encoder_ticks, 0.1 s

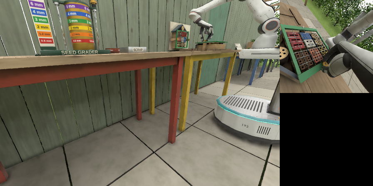R joints -17 31 79 -62 142 115, 528 98 919, -4 -3 -100, -89 -45 5, 17, tips 20 47 176, 33 85 178, 8 86 178, -15 60 80, -31 59 73. Torso joints 399. Base. Camera -26 1587 807, 70 -63 -33, -67 -74 -2
1849,2399,2943,1340,3663,3361,17,20,47,176,33,85,178,8,86,178,-15,60,80,-31,59,73,399,0,0,2048

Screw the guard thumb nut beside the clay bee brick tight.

1856,2402,2938,1347,3673,3361,2,23,64,171,32,77,175,8,77,174,-15,60,79,-30,59,73,399,0,0,2048
